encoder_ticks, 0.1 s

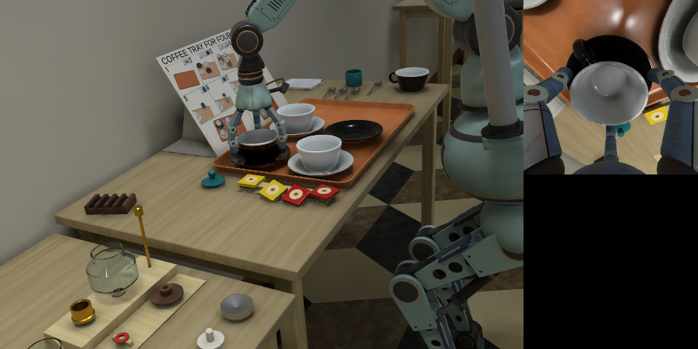R joints -31 32 95 -8 45 -84, 434 269 823, 0 0 -100, -49 87 0, 118, tips 0 -68 147, 57 34 147, -57 33 147. Torso joints 190. Base. Camera -246 1337 1305, 49 -77 -41, -86 -49 -11
1700,2408,3125,1957,2557,1095,118,0,-68,147,57,34,147,-57,33,147,190,0,0,2048

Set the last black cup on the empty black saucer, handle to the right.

1699,2402,3124,1958,2564,1094,117,0,-67,147,58,34,147,-58,34,147,190,0,0,2048
